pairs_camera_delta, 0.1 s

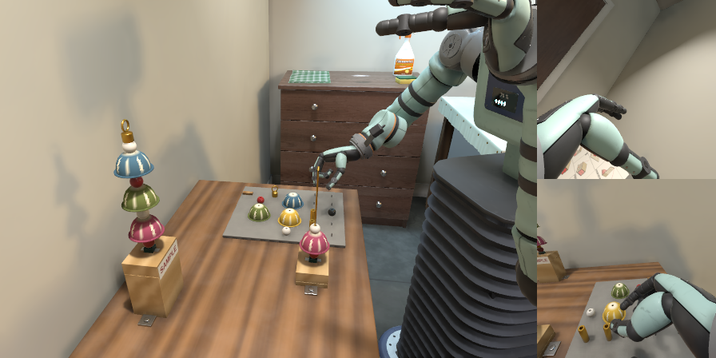R 127 11 830, -37 89 -28, -86 -21 47, 9, tips 13 24 104, 13 54 105, 5 36 62. L 99 -132 277, -98 -9 18, 19 -11 98, 81, tips 13 10 103, 18 -89 104, 3 -90 105. Base. Camera 483, -1 -89 -45

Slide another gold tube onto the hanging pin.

R: position x=-2 y=+22 z=+18 rotation rx=+0.3 ry=+0.7 rz=+0.7 grip=+2 thumb thumb_x=+0 thumb_y=-2 thumb_z=+0 index index_x=+0 index_y=+1 index_z=+0 middle middle_x=+0 middle_y=+0 middle_z=+1 | L: position x=+0 y=+1 z=+0 rotation rx=+0.0 ry=+0.0 rz=+0.0 thumb thumb_x=+0 thumb_y=+0 thumb_z=+0 middle middle_x=+0 middle_y=+0 middle_z=+0 | base forward=+0 left=+0 turn_left=+0.0
